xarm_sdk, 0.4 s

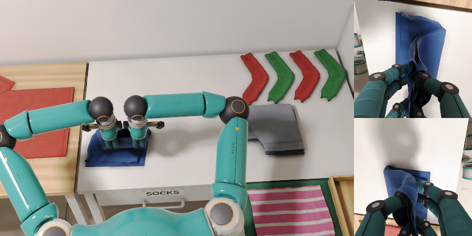R 469 -18 121, 19 2 -98, -98 8 -19, 0, tips 0 -7 143, 12 7 144, -12 8 145. L 479 66 121, 19 -5 -98, 98 -9 19, 0, tips 0 6 143, 12 -8 145, -12 -8 145. Base. Camera -390 -62 1377, 59 -6 -80, -13 -99 -2
right.set_servo_cartesian([469.2, -17.9, 120.8, -169.3, 2.1, -94.5])
right.set_gripper_position(0)
right.move_thumb(0.0, -6.9, 142.6)
right.move_index(11.5, 6.6, 144.1)
right.move_middle(-11.5, 7.5, 144.6)
left.set_servo_cartesian([479.4, 66.4, 121.3, 168.8, 2.0, 84.6])
left.set_gripper_position(0)
left.move_thumb(0.0, 6.0, 142.7)
left.move_index(11.5, -8.3, 145.3)
left.move_middle(-11.5, -8.1, 145.0)
base.move(0.0, 0.0, 0.0)

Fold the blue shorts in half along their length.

right.set_servo_cartesian([450.6, -16.0, 97.8, -165.9, 2.4, -94.4])
right.move_thumb(0.0, 9.2, 133.2)
right.move_index(11.5, -5.7, 138.2)
right.move_middle(-11.5, -6.0, 138.4)
left.set_servo_cartesian([460.2, 68.4, 98.2, 165.2, 2.5, 84.2])
left.move_thumb(0.0, -10.9, 133.4)
left.move_index(11.5, 6.4, 138.8)
left.move_middle(-11.5, 6.6, 137.9)
base.move(0.1, 0.0, 0.0)
